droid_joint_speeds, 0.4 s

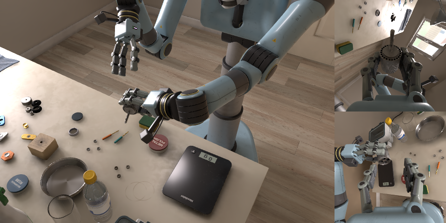R joints 30 5 125 29 -102 -147, 548 -166 329, 68 40 -61, -1 -83 -56, 61. L joints 59 -14 47 -126 93 34, 614 -104 276, -9 -88 -46, 29 -47 84, 43. Torso joints 441. Camera 1063 297 835, -60 -37 -70, -53 85 0

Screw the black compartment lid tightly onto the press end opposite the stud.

[-0.03, 0.40, -0.38, 0.14, -0.06, 0.12, 0.41, -0.22, 0.05, 0.01, 0.07, -0.37, 0.12, 0.70, 0.000]
